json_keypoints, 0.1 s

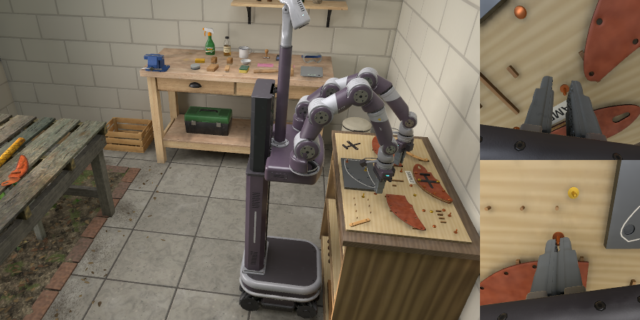R 392 -174 71, 1 0 -100, -18 98 0, 3. L 523 92 68, -1 0 -100, 71 71 0, 20. Base. Camera -7 -1654 1097, -12 84 -53, 99 15 1
{"right": {"points": [390.6, -173.5, 191.1, 393.7, -185.1, 71.1, 389.5, -162.0, 71.1]}, "left": {"points": [524.0, 91.3, 187.8, 537.0, 105.8, 67.8, 509.0, 77.8, 67.9]}, "base": [0.0, 0.0, 0.000]}

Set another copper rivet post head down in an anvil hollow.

{"right": {"points": [392.0, -132.6, 199.4, 394.3, -142.1, 79.4, 390.8, -122.4, 79.5]}, "left": {"points": [547.2, 74.3, 185.0, 562.3, 86.9, 64.9, 532.3, 61.1, 65.0]}, "base": [0.0, -0.1, 0.000]}
